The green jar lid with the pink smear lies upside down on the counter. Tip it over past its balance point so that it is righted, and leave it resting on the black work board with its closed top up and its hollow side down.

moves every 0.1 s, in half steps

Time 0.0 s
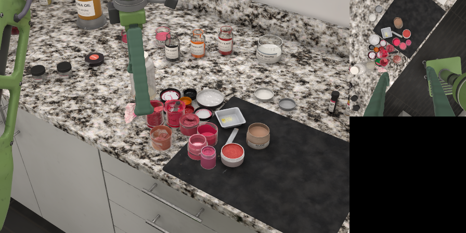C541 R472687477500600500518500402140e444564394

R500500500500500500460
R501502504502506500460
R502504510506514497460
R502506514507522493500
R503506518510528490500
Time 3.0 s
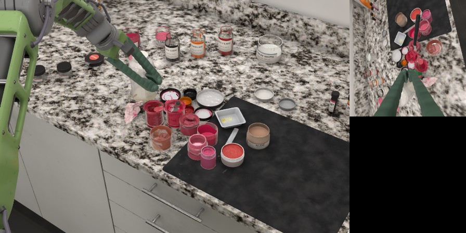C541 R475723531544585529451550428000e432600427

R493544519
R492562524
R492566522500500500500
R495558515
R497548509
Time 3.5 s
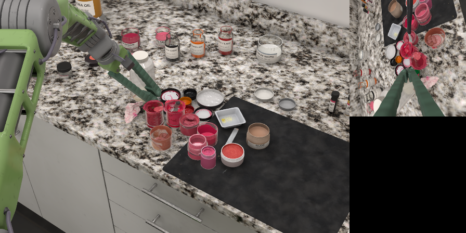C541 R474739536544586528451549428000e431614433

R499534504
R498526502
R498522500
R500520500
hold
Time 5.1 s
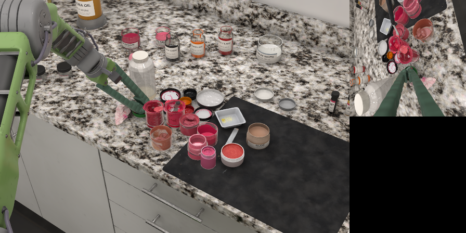C541 R465746534544585529451550428000e427617434

R499504472
R495500472
R495488485
R499474494498500502540
R500470498500500512540
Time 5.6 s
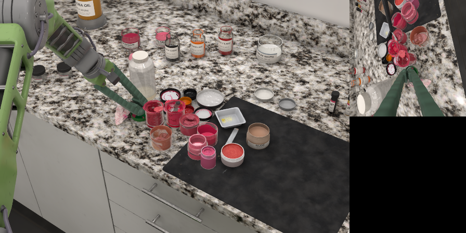C541 R464743529542586529450548428000e427610432

R500474498500498522540
R500484498501496530540
R498496498502496534540
R498500498500494535540
R498500500500494536540
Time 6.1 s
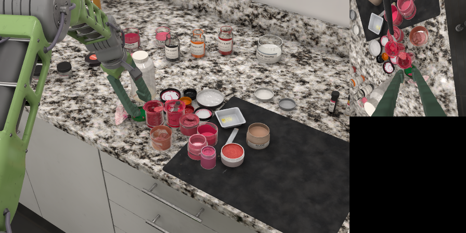C541 R464740528515594531441533426035e438603428

R498500500503494538537
R498500498503494538500
R496500499503494538500
R496500501503494538500
R496500499502494536500
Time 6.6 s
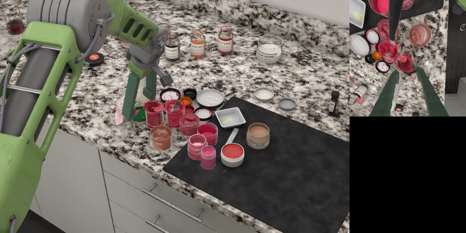C541 R463740528480592533436513424068e453607426

R496498501502496534500
R496500499502496532500
R498500498503496528500
R500500500503498518500
hold
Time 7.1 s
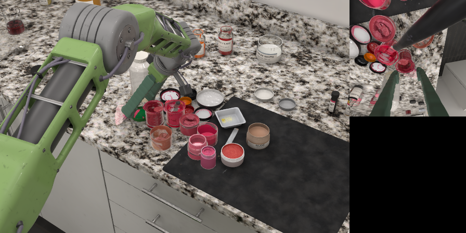C541 R463740528459585533437500422068e464617426

hold
hold
R502510502503504504500
R502522502505506505500
R502528500503504504500
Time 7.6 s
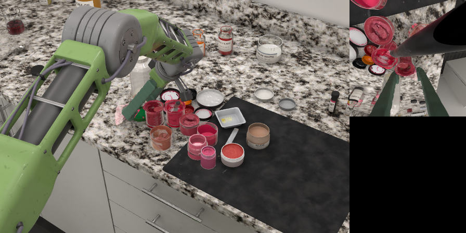C541 R463743528458583536435500424068e465619426

R502524502
R500518502
R500514500
R500506500
hold
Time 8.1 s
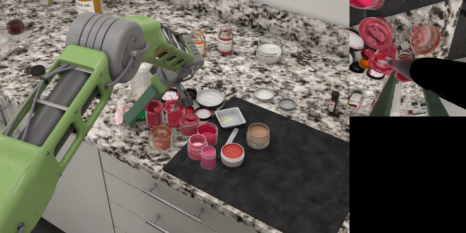C541 R463747529458583536435500424068e466622427

hold
R500500500500500500486
hold
hold
hold
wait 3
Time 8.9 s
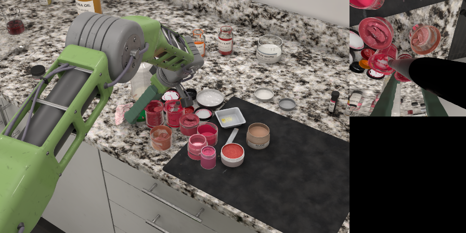C541 R463747529458583536435500424056e466622427

R500490500500500500497
R500480500500500500497
R498468500500500500497
R496460501500500500497
R497456505500500500497
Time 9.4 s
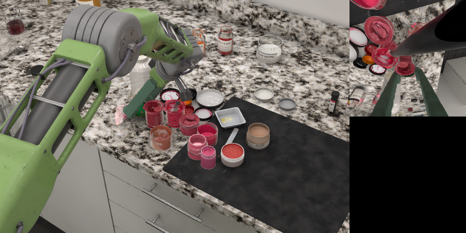C541 R463740529458583537435500424056e465617426

R495460505
R496478503
hold
hold
hold
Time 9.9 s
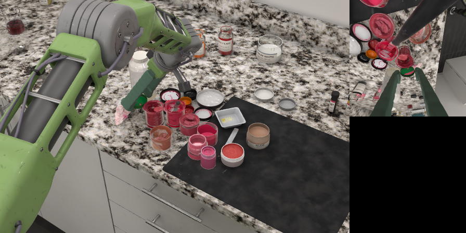C541 R462735529458583537435500424056e464614425

hold
R498476502
R500454502500500498500
R514450498496496487500
R532458497491492473500
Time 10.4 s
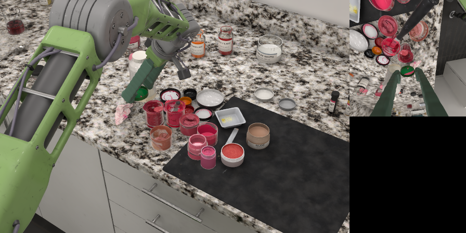C541 R464726529463586534436503423056e462609423

R558454494488490468500
R579448486488490466500
R592446478488490466500
R595452473488492468500
R596460467488492466500
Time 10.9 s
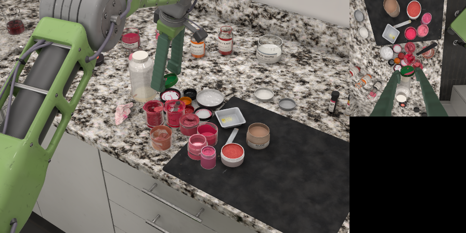C541 R487713524489597522446513417056e460603421

R596468457486490464500
R590478448486490464500
R587490442486490464500
R582500435486490464500
R576508432486490464500
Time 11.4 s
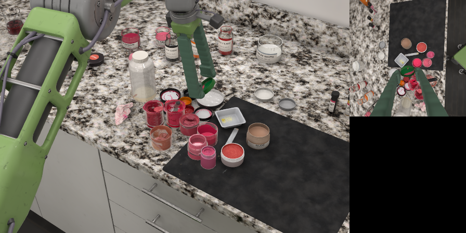C541 R511709508520597511460518410056e459595417

R571518427486490464500
R568526423486490464500
R565532420486490466500
R563536418486490466500
R563540416484490464500
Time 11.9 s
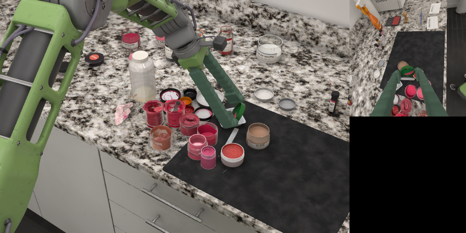C541 R530716487550587503475517405056e458588413

R561546416484490464500
R559548417486490466500
R559550417486490468500
R559550419484490466500
R558552423484490466500
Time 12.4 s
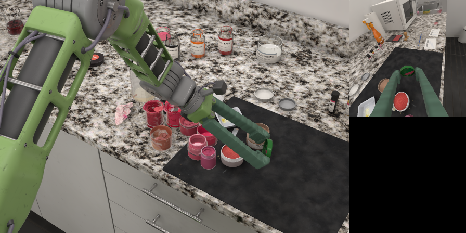C541 R547729465574567499490510401056e461593415

R555550430486490466500
R552546436486488466500
R537536457487490472500
R520528476490492477500
R504526489
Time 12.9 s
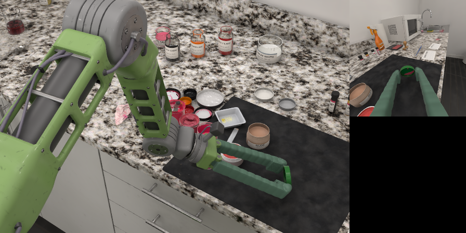C541 R557740452589547500500500400056e468610421

R495530497499498494500
R490524500500500498500
R486516500
R484508501
R484506501
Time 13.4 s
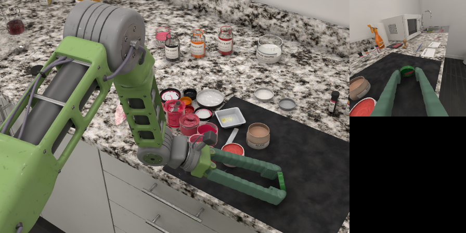C541 R553744452589545500500500400056e467615424

R484508499
R484508499500500502506
hold
hold
R500500500
hold
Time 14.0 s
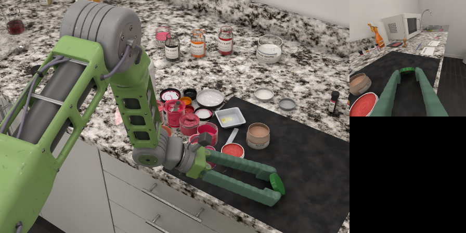C541 R551745452589546500500500400056e465616425

hold
hold
R500500500500500500516
hold
hold
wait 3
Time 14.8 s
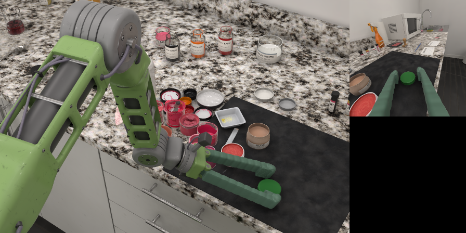C541 R551745452589546500500500400072e465616425

R498492500500500500508
R494478501
R488456500
R480434499
R473422499
